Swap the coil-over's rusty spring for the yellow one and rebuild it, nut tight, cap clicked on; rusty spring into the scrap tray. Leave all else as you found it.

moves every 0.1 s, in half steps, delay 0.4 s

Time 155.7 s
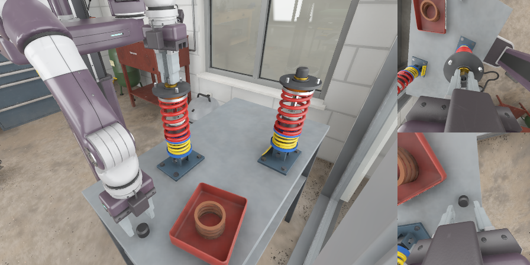C534 R460603314500600500433500426047e423496347 L478541376500600500425500566018e456432418

L499498503500610500500
L499498503500610500500
L499498503500610500500
L499498503500602500500
L499498503500562500500
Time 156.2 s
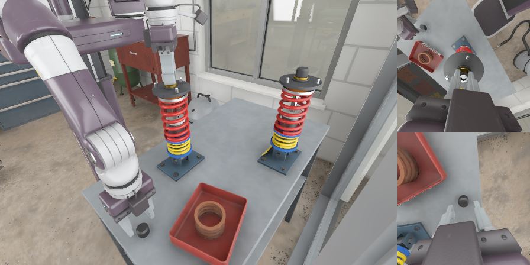C534 R460603314500600500433500426047e423496347 L478541377500600500509500600018e456432418

L499498503500522500500
hold
hold
L499498503500474500510
L499498503500446500500
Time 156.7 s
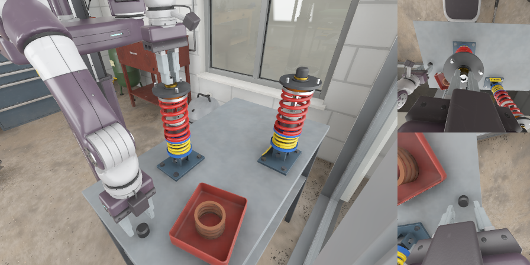C534 R460603314500600500433500426047e423496347 L478541377500600500578500563018e456432418

L499498503500420500500
L498498501500400500500
L498498501500392500500
L499498503500392500500
L499500503500390500500
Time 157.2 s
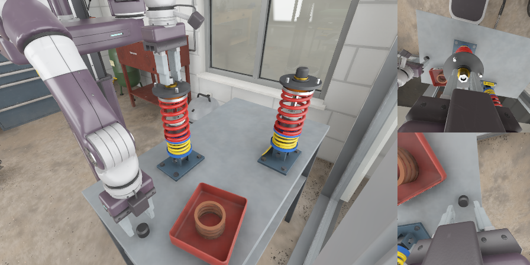C534 R460603314500600500433500426047e423496347 L478541377500600500558500582028e456432418

L499500503500390500500
L498498501500390500500
L498498501500392500500
L499498503500390500500
L499498503500390500500
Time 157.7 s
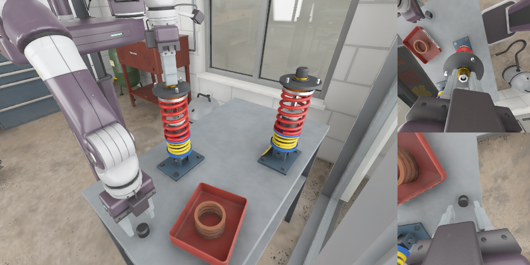C534 R460603314500600500433500426047e423496347 L478541377500600500460500592028e456432418

L499498503500392500500
L499498503500390500500
L499498503500392500500
L498498501498390501500
L498498501498390501500
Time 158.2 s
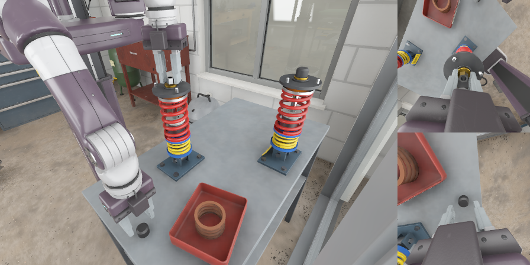C534 R460603314500600500433500426047e423496347 L478541377500600500401500512028e456432418

L499498503501392502500
L499498503501390502500
L499500503500392500500
L499500503500392500500
L497498502500390500500
